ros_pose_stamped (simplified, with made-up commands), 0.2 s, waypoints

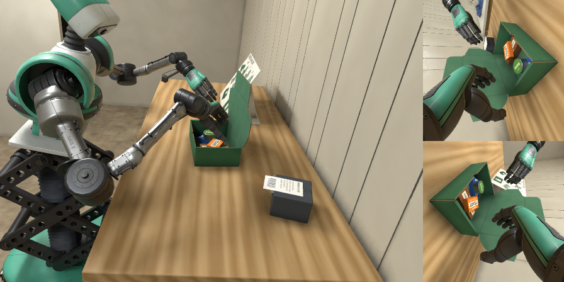R 557 -154 156, 69 4 -72, 2 100 7, 74, tips 15 3 125, 21 92 126, 4 91 126, -12 90 122, -27 90 109. L 554 158 157, 69 -3 -72, -2 100 -7, 65, tips 15 -7 125, 21 -87 125, 4 -88 125, -12 -87 121, -28 -89 109. Base. Camera 357 -1090 589, 16 88 -44, 99 -14 9
right_pose: {position: {x: 0.5574, y: -0.1542, z: 0.1564}, orientation: {x: 0.020, y: 0.928, z: 0.028, w: 0.370}}
right_gripper: {position: 0.0736}
right_thumb: {thumb_x: 0.0149, thumb_y: 0.0029, thumb_z: 0.1250}
right_index: {index_x: 0.0209, index_y: 0.0915, index_z: 0.1257}
right_middle: {middle_x: 0.0039, middle_y: 0.0914, middle_z: 0.1256}
right_ring: {ring_x: -0.0124, ring_y: 0.0901, ring_z: 0.1220}
right_little: {little_x: -0.0272, little_y: 0.0896, little_z: 0.1090}
left_pose: {position: {x: 0.5541, y: 0.1576, z: 0.1573}, orientation: {x: -0.022, y: 0.928, z: -0.027, w: 0.370}}
left_gripper: {position: 0.0651}
left_thumb: {thumb_x: 0.0154, thumb_y: -0.0070, thumb_z: 0.1245}
left_index: {index_x: 0.0214, index_y: -0.0867, index_z: 0.1254}
left_middle: {middle_x: 0.0038, middle_y: -0.0875, middle_z: 0.1252}
left_ring: {ring_x: -0.0121, ring_y: -0.0871, ring_z: 0.1212}
left_little: {little_x: -0.0276, little_y: -0.0888, little_z: 0.1094}
base: {forward: 0.0000, left: 0.0000, turn_left: 0.000}

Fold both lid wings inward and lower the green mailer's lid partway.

right_pose: {position: {x: 0.5704, y: -0.1638, z: 0.1719}, orientation: {x: -0.041, y: 0.876, z: 0.035, w: 0.479}}
right_gripper: {position: 0.0648}
right_thumb: {thumb_x: 0.0149, thumb_y: 0.0060, thumb_z: 0.1244}
right_index: {index_x: 0.0208, index_y: 0.0867, index_z: 0.1256}
right_middle: {middle_x: 0.0039, middle_y: 0.0863, middle_z: 0.1255}
right_ring: {ring_x: -0.0123, ring_y: 0.0876, ring_z: 0.1220}
right_little: {little_x: -0.0273, little_y: 0.0890, little_z: 0.1093}
left_pose: {position: {x: 0.5677, y: 0.1685, z: 0.1722}, orientation: {x: 0.038, y: 0.876, z: -0.029, w: 0.479}}
left_gripper: {position: 0.0588}
left_thumb: {thumb_x: 0.0154, thumb_y: -0.0122, thumb_z: 0.1245}
left_index: {index_x: 0.0210, index_y: -0.0836, index_z: 0.1254}
left_middle: {middle_x: 0.0038, middle_y: -0.0853, middle_z: 0.1251}
left_ring: {ring_x: -0.0121, ring_y: -0.0868, ring_z: 0.1212}
left_little: {little_x: -0.0277, little_y: -0.0887, little_z: 0.1096}
base: {forward: 0.0000, left: 0.0001, turn_left: 0.000}
